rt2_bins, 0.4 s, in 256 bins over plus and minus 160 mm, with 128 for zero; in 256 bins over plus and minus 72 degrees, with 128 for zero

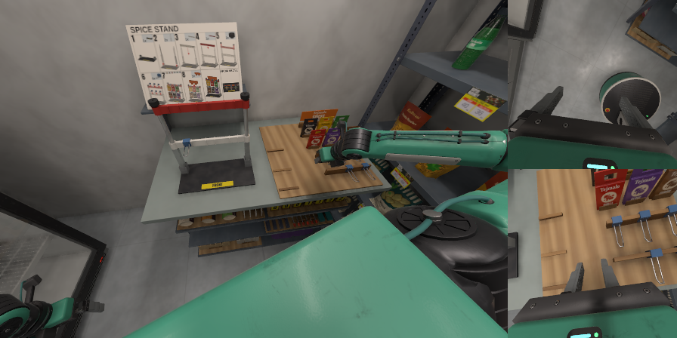R 439 -497 989, 50 -15 -85, -29 -96 0, 34. L 343 438 823, 0 0 -100, 0 -100 0, 110. Base. Head -26 49. Camera 123 -34 1488, 59 -28 -75, -43 -90 0

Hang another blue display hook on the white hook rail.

0 88 65 116 128 128 128 177 128 128 128 128 128 128 0 128 128 128 128 128
